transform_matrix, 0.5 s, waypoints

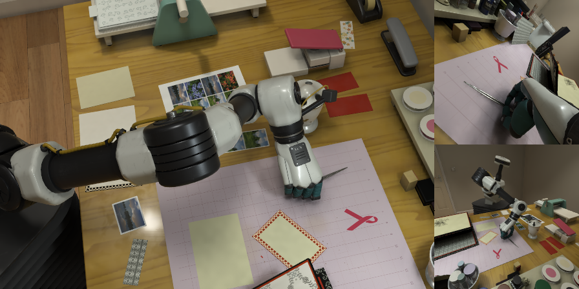R 442 -566 0, -4 1 -100, -56 -83 2, 0, tips 18 37 106, 19 53 108, 6 44 67, -10 41 60, -22 40 54. Camera -113 -788 1055, 44 34 -83, 55 -84 -6
matrix: 0.830 -0.555 -0.045 0.442 -0.555 -0.831 0.010 -0.566 -0.043 0.016 -0.999 0.000; gripper: 0.000; thumb: 0.018 0.037 0.106; index: 0.019 0.053 0.108; middle: 0.006 0.044 0.067; ring: -0.010 0.041 0.060; little: -0.022 0.040 0.054

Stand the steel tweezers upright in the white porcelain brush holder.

matrix: 0.940 -0.268 -0.211 0.420 -0.275 -0.961 -0.007 -0.581 -0.201 0.064 -0.977 0.021; thumb: 0.018 0.039 0.105; index: 0.019 0.050 0.106; little: -0.021 0.040 0.054
